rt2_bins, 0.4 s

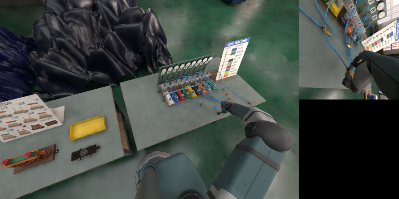R 670 352 861, 32 -26 -91, 47 88 -9, 2, tips 18 34 106, 19 58 106, 6 44 63. Base. Head 70 60. Camera -37 236 1643, 17 47 -87, 94 -34 0

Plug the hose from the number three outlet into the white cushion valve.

0 128 128 147 128 128 128 255 128 127 129 128 129 129 128 129 127 128 128 128 128 128
